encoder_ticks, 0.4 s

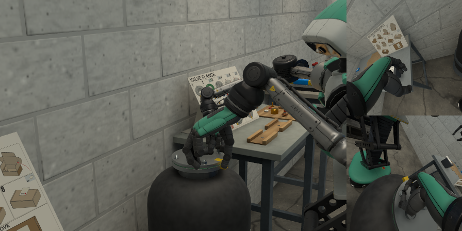R joints 103 49 -112 83 -46 77 81, 472 -199 33, -1 0 -100, -52 85 0, 5, tips 18 32 106, 18 60 108, 7 45 63, -10 43 56, -22 42 51. L joints 136 114 -96 137 82 -91 31, 340 399 231, 0 -1 -100, -99 -17 1, 44, tips 15 -17 125, 24 -76 125, 6 -77 125, -10 -40 66, -22 -39 60. Torso joints 248. Base. Camera 113 1223 567, 34 -90 -26, -94 -35 -3
3217,2605,779,2990,1528,2921,2965,5,18,32,106,18,60,108,7,45,63,-10,43,56,-22,42,51,3598,3341,956,3605,2979,1014,2405,44,15,-17,125,24,-76,125,6,-77,125,-10,-40,66,-22,-39,60,248,0,0,2048

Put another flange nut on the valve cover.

3299,2763,690,3199,1447,2600,3387,0,18,38,103,19,53,105,7,45,63,-11,42,56,-22,42,51,3598,3339,956,3605,2979,1014,2407,44,15,-17,125,24,-76,125,6,-77,125,-10,-40,67,-21,-40,59,248,0,0,2048
